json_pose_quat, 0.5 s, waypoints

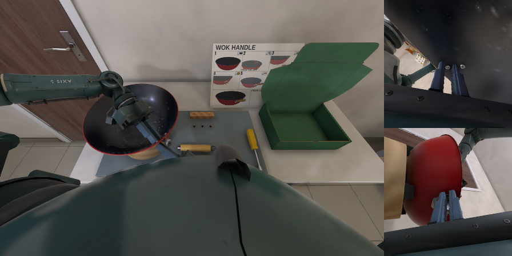R 279 157 965, 27 85 45, -63 -20 75, 7. L 297 177 984, -45 -72 -52, 85 -17 -50, 13. Base. Head 12 55. Camera 100 15 1364, 56 12 -82, 21 -98 0
{"right": {"position": [0.279, 0.157, 0.965], "rotation": [0.361, -0.071, 0.520, 0.771], "gripper": 0.007}, "left": {"position": [0.297, 0.177, 0.984], "rotation": [0.095, 0.596, 0.638, -0.479], "gripper": 0.013}, "base": [0.000, 0.000, 0.000], "head": [0.210, 0.961]}

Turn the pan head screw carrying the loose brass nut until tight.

{"right": {"position": [0.280, 0.157, 0.964], "gripper": 0.000}, "left": {"position": [0.297, 0.178, 0.984], "rotation": [-0.093, 0.311, 0.816, -0.479], "gripper": 0.000}}
